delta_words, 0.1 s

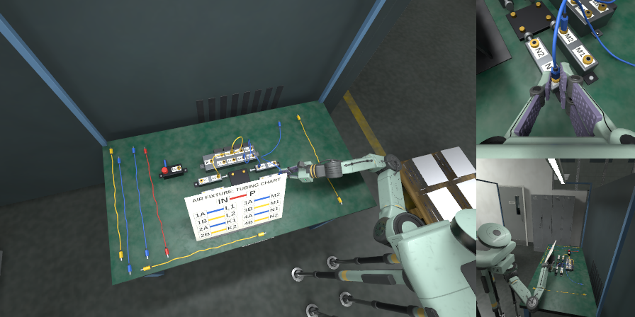R 316 1118 454, -71 69 17, 25 2 97, 12. Base. Camera 1189, 7 90 43, 100 -8 0

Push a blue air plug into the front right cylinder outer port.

R down 14 tipright 1 close 12 B500500500
